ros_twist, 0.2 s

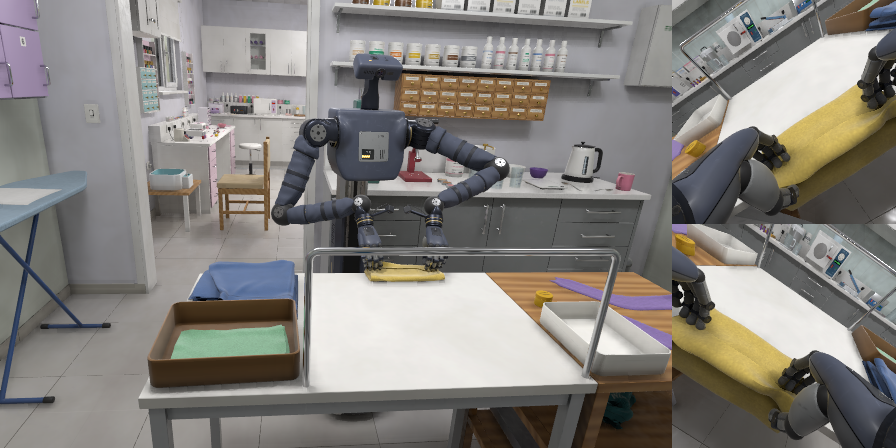R 399 -74 27, 8 12 -99, 99 -14 7, 34, tips 15 22 124, 21 72 125, 5 71 125, -13 72 122, -27 74 109. L 436 104 27, 5 -15 -99, -97 21 -8, 33, tips 15 -22 124, 21 -71 125, 3 -70 125, -13 -72 121, -27 -73 109. Base. Camera 1665 -623 614, -91 28 -31, 28 96 4

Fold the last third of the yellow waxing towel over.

right_twist: {linear: {x: 0.028, y: -0.005, z: -0.001}, angular: {x: 0.00, y: 0.00, z: 0.00}}
right_gripper: {position: 0.035}
right_thumb: {thumb_x: 0.000, thumb_y: 0.000, thumb_z: 0.000}
right_index: {index_x: 0.000, index_y: 0.000, index_z: 0.000}
right_middle: {middle_x: -0.005, middle_y: 0.000, middle_z: 0.000}
right_ring: {ring_x: 0.000, ring_y: 0.000, ring_z: 0.000}
right_little: {little_x: 0.000, little_y: 0.000, little_z: 0.000}
left_twist: {linear: {x: 0.023, y: -0.005, z: 0.002}, angular: {x: 0.04, y: 0.03, z: 0.04}}
left_gripper: {position: 0.034}
left_thumb: {thumb_x: 0.000, thumb_y: 0.000, thumb_z: 0.000}
left_index: {index_x: 0.000, index_y: 0.000, index_z: 0.000}
left_middle: {middle_x: 0.006, middle_y: -0.004, middle_z: 0.003}
left_ring: {ring_x: 0.000, ring_y: 0.000, ring_z: 0.000}
left_little: {little_x: 0.000, little_y: 0.000, little_z: 0.000}
cmd_vel: {linear: {x: 0.000, y: 0.000}, angular: {z: 0.00}}
